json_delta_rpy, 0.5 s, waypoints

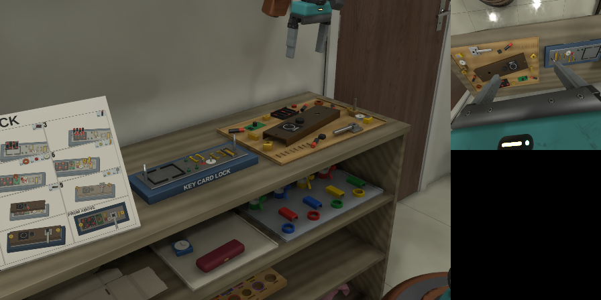R 569 -14 302, 10 6 -99, 19 98 7, 110. Base. Camera 32 1051 592, 54 -72 -43, -81 -59 -4

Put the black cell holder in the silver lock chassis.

{"arm": {"position": {"x": 86.1, "y": -185.2, "z": -54.2}, "rotation": {"roll": -3.2, "pitch": 5.9, "yaw": -6.3}}, "base": {"forward": 0.0, "left": -0.2, "turn_left": 0.0}}
